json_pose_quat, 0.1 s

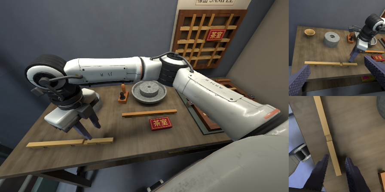R 406 66 887, 1 1 -100, 70 -71 0, 39. L 274 334 1132, 64 -54 -55, -39 -84 37, 128. Base. Head -26 42. Camera 145 -36 1247, 67 -32 -67, -43 -90 0
{"right": {"position": [0.406, 0.066, 0.887], "rotation": [0.002, -0.925, -0.380, -0.007], "gripper": 0.039}, "left": {"position": [0.274, 0.334, 1.132], "rotation": [0.262, 0.874, -0.106, 0.396], "gripper": 0.128}, "base": [0.000, 0.000, 0.000], "head": [-0.448, 0.735]}

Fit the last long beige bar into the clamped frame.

{"right": {"position": [0.413, 0.096, 0.881], "rotation": [0.003, -0.892, -0.451, -0.007]}, "left": {"rotation": [0.263, 0.873, -0.106, 0.396]}}
